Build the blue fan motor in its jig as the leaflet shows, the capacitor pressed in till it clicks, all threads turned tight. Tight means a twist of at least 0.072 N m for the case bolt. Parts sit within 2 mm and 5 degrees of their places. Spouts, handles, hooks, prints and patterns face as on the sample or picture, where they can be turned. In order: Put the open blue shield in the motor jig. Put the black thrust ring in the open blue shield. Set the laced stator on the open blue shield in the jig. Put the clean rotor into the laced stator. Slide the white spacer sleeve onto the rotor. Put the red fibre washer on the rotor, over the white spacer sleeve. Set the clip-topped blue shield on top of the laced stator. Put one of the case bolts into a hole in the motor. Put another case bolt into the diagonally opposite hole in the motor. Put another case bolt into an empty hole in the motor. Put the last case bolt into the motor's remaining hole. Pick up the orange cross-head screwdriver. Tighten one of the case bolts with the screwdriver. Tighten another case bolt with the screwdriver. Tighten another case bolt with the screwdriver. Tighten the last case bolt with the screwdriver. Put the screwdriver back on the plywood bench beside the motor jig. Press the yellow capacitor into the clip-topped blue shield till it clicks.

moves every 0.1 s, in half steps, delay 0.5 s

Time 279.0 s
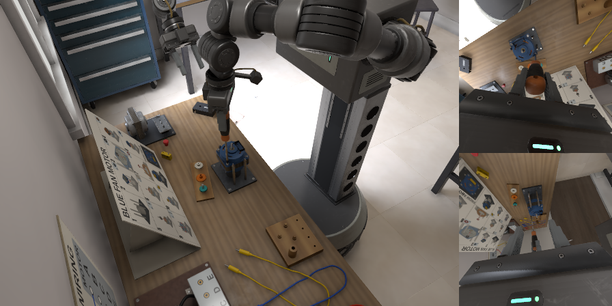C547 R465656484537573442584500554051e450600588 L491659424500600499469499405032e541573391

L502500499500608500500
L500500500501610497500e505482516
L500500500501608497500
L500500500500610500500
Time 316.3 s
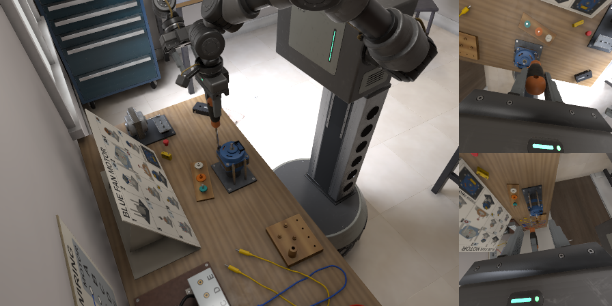C547 R465656484537573442584500554051e450600588 L483659438500600500471500596032e538560416

L500502500500614500500
L499502498500614500500e498502497
L500502500500612500500
L498502501500614500500e497504495
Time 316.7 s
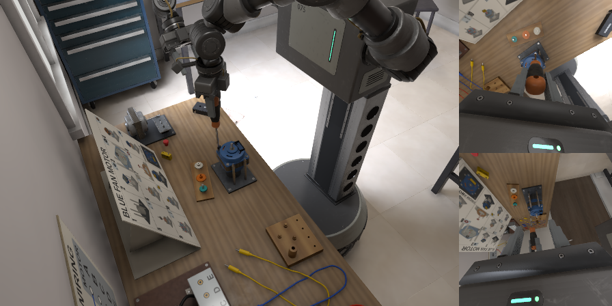C547 R465656484537573442584500554051e450600588 L483659438500600500550500587032e538559416

L498502501500614500500
L499502498500614500500
L500502500500614500500
L500502500500606500500
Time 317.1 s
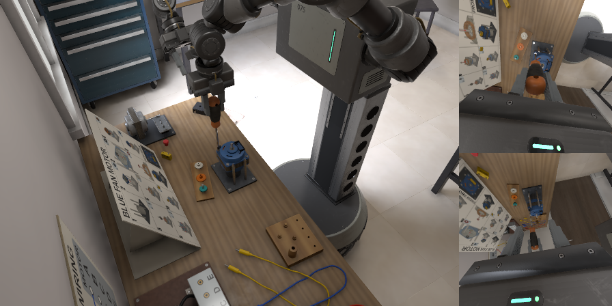C547 R465656484537573442584500554051e450600588 L483659438500600500597500523032e538559416

L498500501500568500500
hold
hold
hold
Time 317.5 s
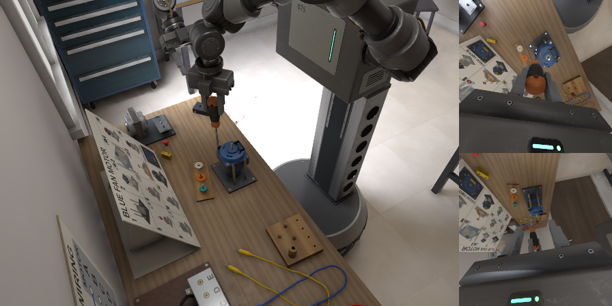C547 R465656484537573442584500554051e450600588 L483659438500600500584500446032e539558418

L500498500501502502500
L500494500501496502500
L500494500501458502500
L500494500501416502500
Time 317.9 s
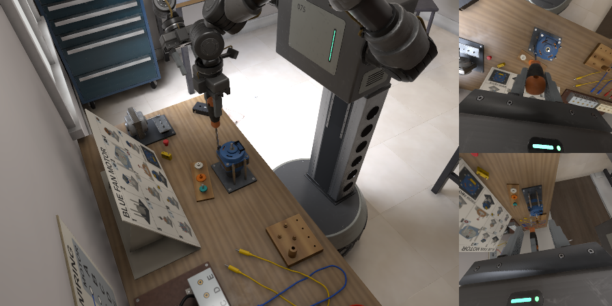C547 R465656484537573442584500554051e450600588 L483659438500600500556500417032e539557421

L502498499500396500500
L502500499502390499500
L500500500500390500500
L500500500500392500500
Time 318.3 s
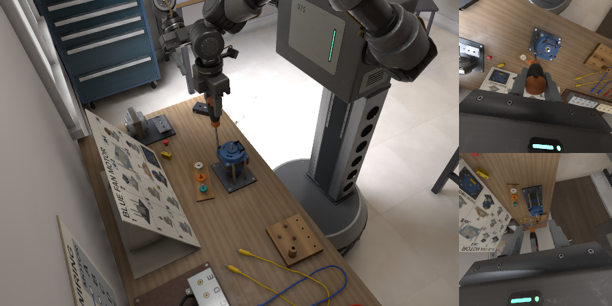C547 R465656484537573442584500554051e450600588 L483658438500600500564500423032e540557420

L500498500500392500500
L502500499500390500500e494516483
L502500499500390500500
L500500500500390500500
